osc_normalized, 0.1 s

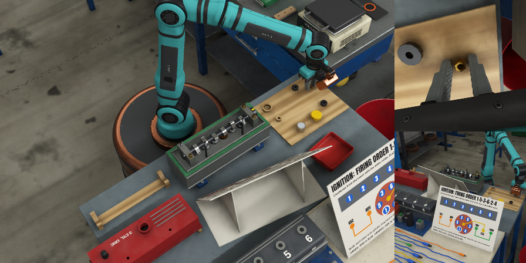R 508 399 21, 0 0 -100, 4 100 0, 24. Camera 1324 -681 1553, -49 31 -81, 61 79 -7

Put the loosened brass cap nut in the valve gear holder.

[-0.001, 0.000, 0.023, -0.002, -0.005, -0.007, 0.56]
